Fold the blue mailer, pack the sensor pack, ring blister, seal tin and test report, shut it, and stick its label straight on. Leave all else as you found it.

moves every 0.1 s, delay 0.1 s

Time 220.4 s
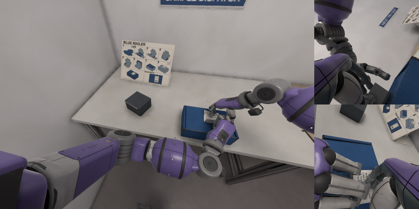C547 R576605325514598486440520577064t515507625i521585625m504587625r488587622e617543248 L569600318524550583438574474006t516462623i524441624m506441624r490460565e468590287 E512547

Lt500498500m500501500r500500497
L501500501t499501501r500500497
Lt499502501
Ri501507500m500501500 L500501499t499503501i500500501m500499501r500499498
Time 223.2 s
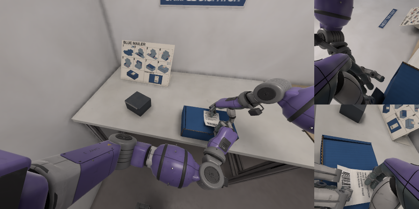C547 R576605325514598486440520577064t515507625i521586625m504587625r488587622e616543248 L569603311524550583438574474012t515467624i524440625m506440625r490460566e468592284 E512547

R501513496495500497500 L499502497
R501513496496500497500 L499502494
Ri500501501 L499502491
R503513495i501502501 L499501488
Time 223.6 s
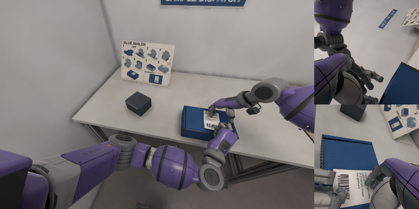C547 R576605325515598484440522577063t515507625i520585625m504585625r488587622e616543250 L568603309525550583438574474012t515467624i524440625m506440625r490460566e468592284 E512547

L498499488
Ri501503501 L499499492
Rm500501501
hold
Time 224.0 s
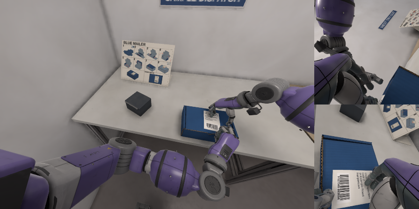C547 R576605325515598485440521577063t515507625i520585625m504586625r488587622e616543249 L567603305525550583438574474012t515467624i524440625m506440625r490460566e468594282 E512547

hold
Ri502504501 L493499504496496495500
R503512495 L486498506492493489500
Rm500502500 L481498508490491486500e490506494
R502511496i502504500 L481498508490491486500e490505494
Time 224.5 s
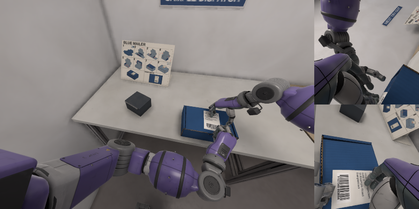C547 R576605325515598485440521577063t515507625i521585626m504586626r488587622e616543249 L565603306524553582445577467012t515467624i524440625m506440625r490460566e466595280 E512547

R502511496i502504500 L480497509490490485500e490506493
R502510496 L480498509491490486500
R501509496496499497500i501504500 L480499513492491487500
R501509496 L483499517493493490500
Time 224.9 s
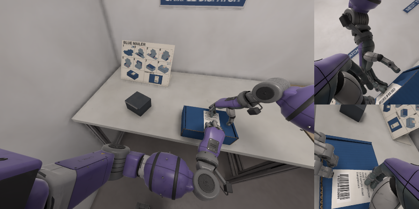C547 R576605325515598485440521577064t515507625i521586626m504587625r488587622e616543249 L556602309525559577467580450012t515467624i524440625m506440625r490460566e462598278 E512547

R501508496m500499500 L485500524495496493500
Ri502503500 L488501528498498497500
R501507497 L492504524e490494511
L495508516
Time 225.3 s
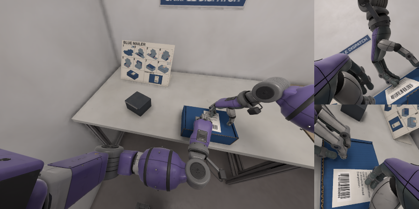C547 R576605325516597484440522577065t515507625i521587625m504587625r488587622e616543249 L550602318527562574479579442012t515467624i524440625m506440625r490460566e457598278 E512547

R500506497 L498513507
L500517502
R500505497i501501501 L500514499
L500512500
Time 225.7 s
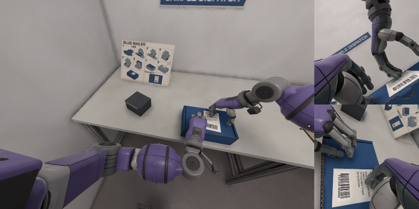C547 R576605325516597483440523577065t515507625i521588625m504587625r488587622e616543249 L548606322526561574480579442009t515464624i524440625m506440625r490460566e455597280 E512547

Lt500507502
Ri502499500 Lt499511503
L501506502t499514504
Lt499516504
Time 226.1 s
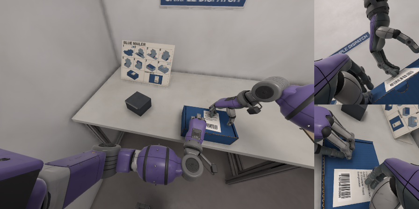C547 R576605325517597483440523576065t515507625i521588626m504587625r488587622e616543250 L549608322527561574480579442002t515457622i524440625m506440625r490460566e455598279 E512547

Ri501499500 Lt499518504
R500505496 Lt500520504
R500505494i501498500 Lt500521505
R498505487 Lt500523505
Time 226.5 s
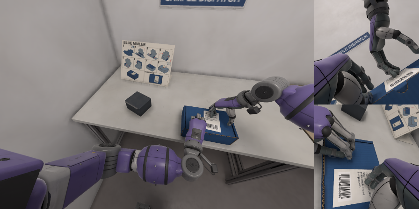C547 R576605324517597483440524576065t515507625i521588625m504587625r488587622e616543250 L549608322527561574480579442003t515458622i524440625m506440625r490460566e455598279 E512547

R496505481 Lt500524505
R496505478 Lt500526505
R495505478498500500500 Lt500527504
R495505478i500499500 Lt500528504
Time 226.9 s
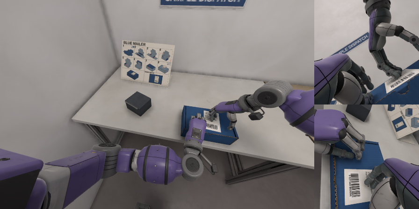C547 R574605318517597483440524576064t515507625i522586625m504587625r488587622e618543245 L549607322527561575480579442004t515460622i524440625m506440625r490460566e455598279 E512547

R496504478 Lt500529504
R498504480 Lt500530504
R501504483 Lt500531504
R508504490 Lt500532504
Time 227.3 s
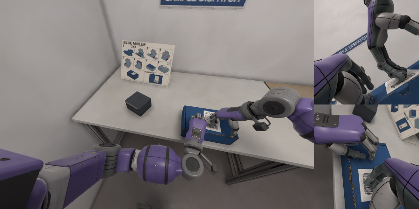C547 R572605310517597483440524576064t515507625i521585625m504586625r488587622e620542240 L549607322527561575480579443006t515461623i524440625m506440625r490460566e455598279 E512547

R513504498 Lt500533503
R515503510i500500501 Lt500534503
R513503519i499500501 Lt500534503
R510503524e495500518 Lt500535503
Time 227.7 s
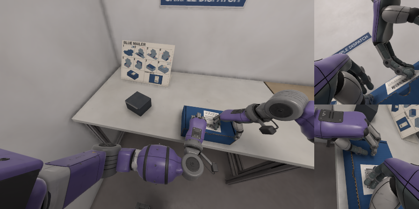C547 R576606309516597482440524576063t515507625i522585625m504586625r488587622e621542237 L549607322527561575480580443007t515462623i524440625m506440625r490460566e455598280 E512547

R509503526i498504500 Lt500536503
R509503527
R509503527i498507500 Lt500537502
R508503526i499508499 Lt500537502
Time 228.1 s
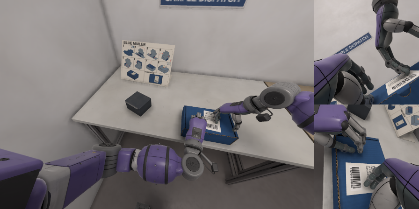C547 R579605319516597482439524576061t515507625i521582626m504585625r488587622e618542245 L549607322527560575480580443008t515463624i524440625m506440625r490460566e455597280 E512547

R506504524
R498504519i499508499m499502501
R489504514i499508500m499503501
R482504508
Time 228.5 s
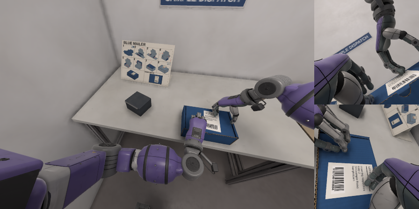C547 R580605328516597482439524576062t515507625i520584625m504584625r488587622e615543252 L549607322527560575480580443008t515463624i524440625m506440625r490460566e455597280 E512547

R480505502i500508500m500504501
R483505492i501508500
R487506483 Lt501536502
R491506476i502505500m501503500
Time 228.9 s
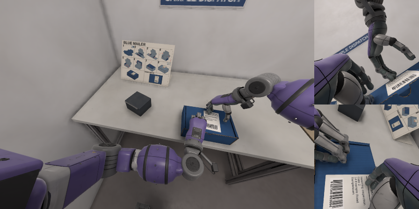C547 R573605329517597483440524576065t515507625i519588625m503586626r488587622e614544254 L549606322527560575480580443008t515463624i524440625m506440625r490460566e455597279 E512547

R493506473e508496485
R494506472i503499500m501500500
R494506472i503497501m500498500 Lt501535502
R494506472i503495501
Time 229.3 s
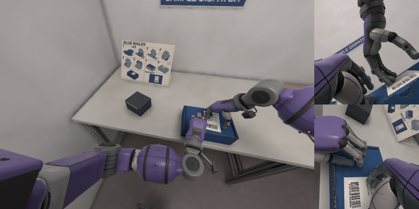C547 R569605319516597483440523577069t515507625i520594625m504589626r488587622e617542248 L549606322527560575480580443008t515463624i524440625m506440625r490460566e455597279 E512547

R495505473i502494501
R498501480i502494500
R502496488i501494500
R508488494i500497500 Lt501535502
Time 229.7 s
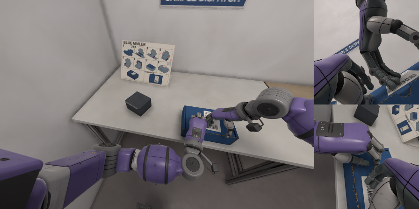C547 R567605309517597483440524576065t515507625i522588626m504587626r488587622e619542242 L549607322527561575480580443008t515463623i524440625m506440625r490460566e455597279 E512547

R513483496i499500500 L500510500
R521483494i498501500 L500503499
R528484490 L499495497t501538501i500496500m500496500
R535485487 L497489496t501541499i500490500m500490500e497497504
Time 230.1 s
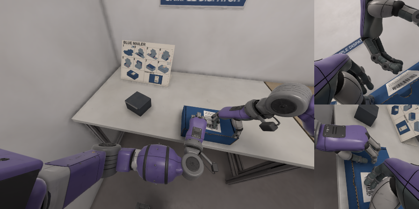C547 R572599306517597482440525576064t515507625i522586625m504587626r488587622e621539237 L549606322527561575480579442011t516466624i524440625m506440625r490460566e455597279 E512547

R538484485 L492485496t501540497i500485500m500486500e493496505
R541484484 L480483497t502538494i500483500m500483500e482496505
R542484483 L467484498t499529493i500485500m500485500e470497504
R542484483 L456482498t496517495e459494504
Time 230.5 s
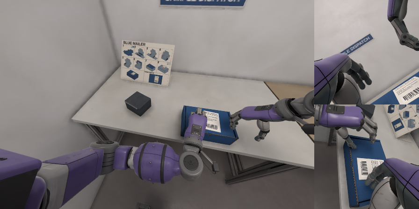C547 R587592300517597482440525576064t515507625i521586625m504587626r488587622e623535224 L545599321527561574480579442062t520502624i524425625m506425625r490460566e451596281 E512547

R542484483 L450480498t495506498e453491503
R527490489 L454481499t499489503e456489502
R511497496 L463486499t500480505e465490500
L479492500t500478504
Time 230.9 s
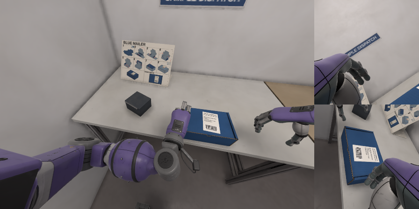C547 R603586294516597482440524576064t515507625i521586625m504587626r488587622e623531214 L526591321527562574479579442084t516515621i524416625m506416625r490460566e434593283 E512547

Lt499484501
Lt499491500
hold
hold
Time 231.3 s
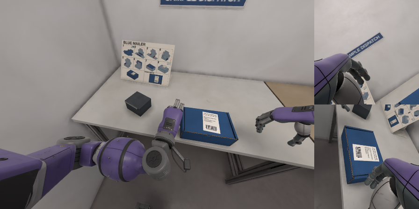C547 R603586294517597481440525576064t515507625i521586625m504587626r488587622e623531214 L521589320526562574479579442061t516492624i524416625m506416625r490460566e429591283 E512547

hold
R499501500
L499501499
hold
R500501500
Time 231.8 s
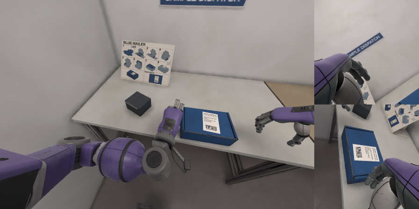C547 R603586294517597481440525576064t515507625i521586625m504587626r488587622e623531214 L521589320526562574479579442060t515491624i524416625m506416625r490460566e429591283 E512547

L500501500
hold
hold
hold
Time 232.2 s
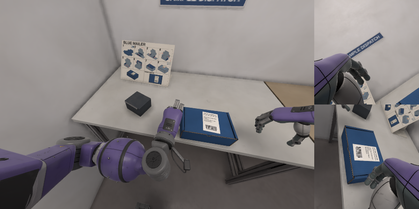C547 R603586294517597481440525576064t515507625i521586625m504587626r488587622e623531214 L521589320526562574479579442060t515491624i524416625m506416625r490460566e428591282 E512547

hold
hold
hold
hold
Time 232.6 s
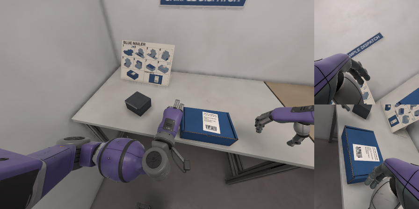C547 R603586294517597481440525576064t515507625i521586625m504587626r488587622e623531214 L521589320526562574479579442060t515491624i524416625m506416625r490460566e428591282 E512547

done
